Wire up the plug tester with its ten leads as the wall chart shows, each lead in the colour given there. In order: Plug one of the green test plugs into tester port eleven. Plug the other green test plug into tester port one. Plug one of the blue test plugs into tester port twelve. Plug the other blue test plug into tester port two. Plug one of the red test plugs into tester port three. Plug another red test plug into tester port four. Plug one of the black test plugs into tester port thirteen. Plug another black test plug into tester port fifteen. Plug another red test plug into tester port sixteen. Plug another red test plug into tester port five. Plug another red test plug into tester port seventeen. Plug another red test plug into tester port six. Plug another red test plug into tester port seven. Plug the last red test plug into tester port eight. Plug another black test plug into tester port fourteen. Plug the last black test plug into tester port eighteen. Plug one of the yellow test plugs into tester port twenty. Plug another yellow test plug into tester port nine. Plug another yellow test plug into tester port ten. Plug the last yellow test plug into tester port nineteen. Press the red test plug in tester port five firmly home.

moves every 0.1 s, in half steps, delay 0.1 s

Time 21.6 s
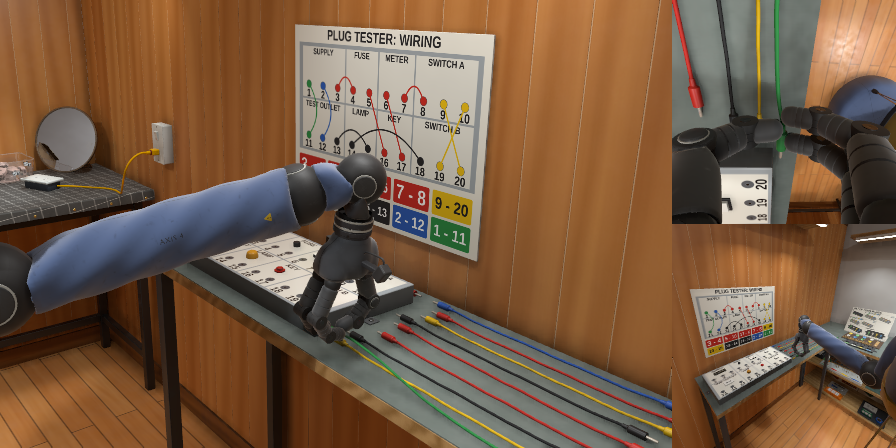C517 R503629508486599507423494436000t500487658i515506660m485512660e395589451

hold
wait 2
R496496501
R494494501
hold
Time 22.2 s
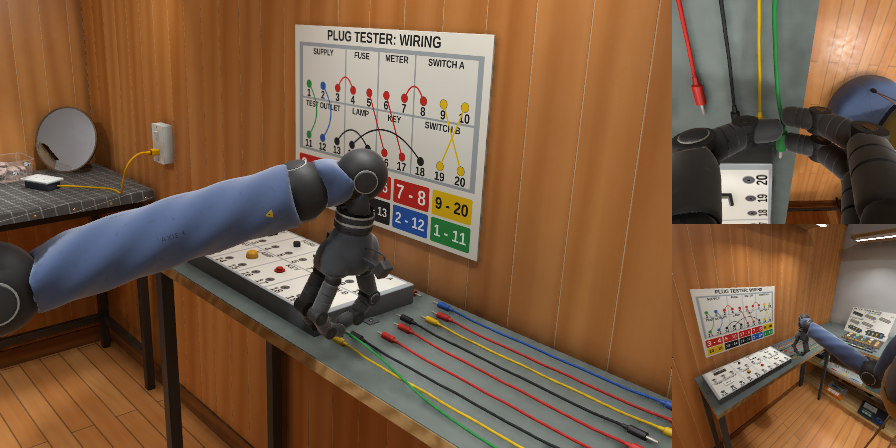C517 R502629508486599507424494436000t500487658i515506660m485512660e395589451

hold
hold
R495476505t500503499i500497499m500497499
R491454516498496498500t500505498i500496498m500495498
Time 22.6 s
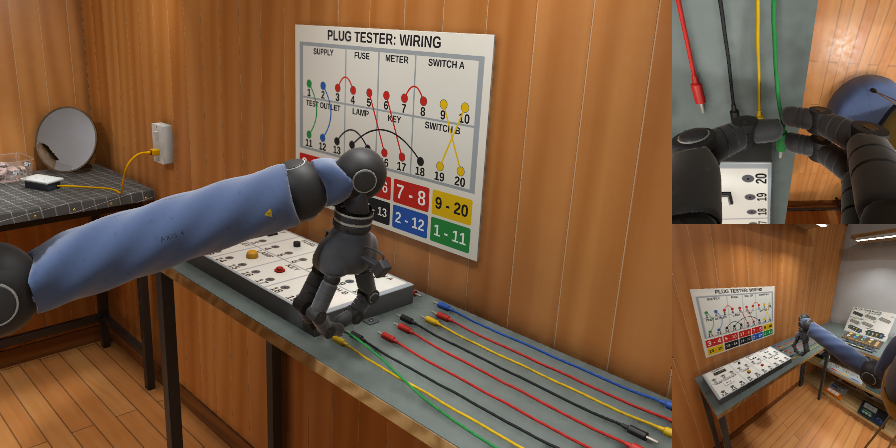C517 R502626508486599507424494436000t500487658i515506660m485512660e396589451

R489436539492482491500t500506497
R492432561485466485500i500495497e536488495
R496436582481456477500m500494497e550482496
R499444594480450473500e558476494
